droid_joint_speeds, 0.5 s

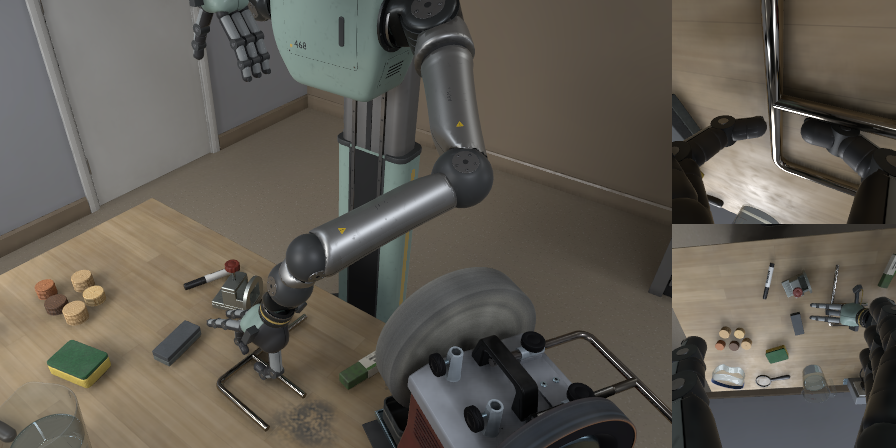R joints 147 9 -107 102 -70 54 94, 411 13 507, 0 0 -100, 0 100 0, 126, tips 0 -75 145, 23 74 147, 0 74 147, -23 74 147. L joints 55 41 -73 76 -57 -8 17, 594 196 12, 16 -36 -92, 13 93 -34, 25, tips 0 22 129, 23 -103 129, 0 -21 130, -23 -103 129. Torso joints 816. Camera 1049 759 831, -64 -50 -58, -62 79 0

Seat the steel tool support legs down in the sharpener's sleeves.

[0.00, 0.00, 0.00, 0.00, 0.00, 0.00, 0.00, 0.00, 0.000, 0.000, 0.000, 0.000, 0.000, 0.000, 0.000, 0.000, 0.000, 0.000, 0.000, 0.000, 0.00, 0.13, 0.00, 0.22, -0.11, -0.10, 0.10, 0.80, 0.000, 0.000, 0.000, 0.000, 0.000, 0.000, 0.000, 0.000, 0.000, 0.000, 0.000, 0.000, 0.000]
